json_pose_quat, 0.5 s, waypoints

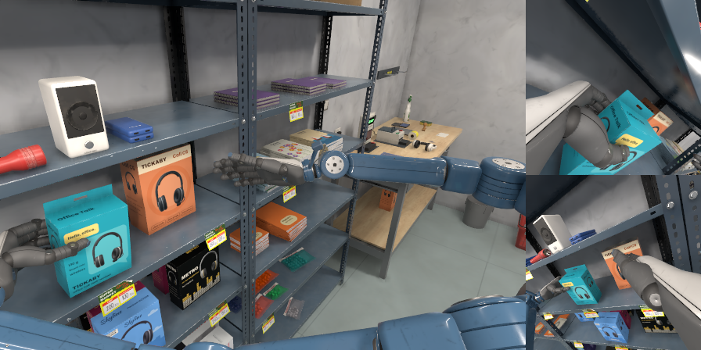R 609 573 1346, -49 73 -47, 77 62 16, 42, tips 79 147 105, 38 204 137, 6 217 145, -25 205 138, -57 175 121. L 510 985 1315, 74 -65 -17, -67 -73 -12, 69, tips 22 -18 177, 29 -108 178, 6 -108 178, -18 -108 173, -39 -107 155. Camera -164 589 1776, 90 -9 -42, -9 -100 1
{"right": {"position": [0.609, 0.573, 1.346], "rotation": [0.431, -0.334, -0.790, -0.280], "gripper": 0.042, "thumb": [0.079, 0.147, 0.105], "index": [0.038, 0.204, 0.137], "middle": [0.006, 0.217, 0.145], "ring": [-0.025, 0.205, 0.138], "little": [-0.057, 0.175, 0.121]}, "left": {"position": [0.510, 0.985, 1.315], "rotation": [0.189, 0.699, -0.315, 0.614], "gripper": 0.069, "thumb": [0.022, -0.018, 0.177], "index": [0.029, -0.108, 0.178], "middle": [0.006, -0.108, 0.178], "ring": [-0.018, -0.108, 0.173], "little": [-0.039, -0.107, 0.155]}}

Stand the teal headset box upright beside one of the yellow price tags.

{"right": {"position": [0.641, 0.562, 1.359], "rotation": [0.413, -0.350, -0.791, -0.286], "gripper": 0.041, "index": [0.038, 0.204, 0.138], "middle": [0.007, 0.217, 0.145], "ring": [-0.025, 0.205, 0.139], "little": [-0.057, 0.174, 0.121]}, "left": {"position": [0.508, 1.016, 1.302], "rotation": [0.235, 0.696, -0.271, 0.622], "gripper": 0.054, "thumb": [0.021, -0.042, 0.174], "index": [0.030, -0.096, 0.177], "middle": [0.006, -0.102, 0.177], "ring": [-0.017, -0.105, 0.172], "little": [-0.040, -0.106, 0.155]}}
